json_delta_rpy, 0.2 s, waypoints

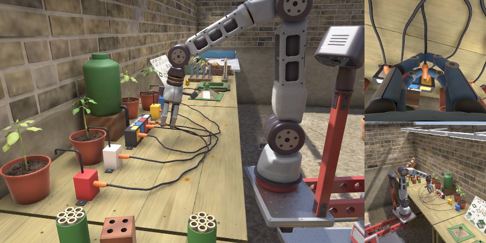R 738 -49 83, 20 -2 -98, -8 100 -4, 0, tips 18 -7 148, 18 7 148, -18 11 146, -18 -12 146. Base. Camera 686 881 409, 0 -95 -33, -100 1 -1

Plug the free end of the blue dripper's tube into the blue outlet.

{"arm": {"position": {"x": 13.6, "y": -14.0, "z": -11.2}, "rotation": {"roll": 1.2, "pitch": 6.1, "yaw": -6.9}, "thumb": {"thumb_x": 0.3, "thumb_y": 31.7, "thumb_z": -22.0}, "index": {"index_x": 0.0, "index_y": -43.9, "index_z": -34.0}, "middle": {"middle_x": 0.0, "middle_y": -41.1, "middle_z": -28.5}, "ring": {"ring_x": 0.0, "ring_y": 41.5, "ring_z": -28.5}}, "base": {"forward": 0.0, "left": -0.1, "turn_left": 0.0}}
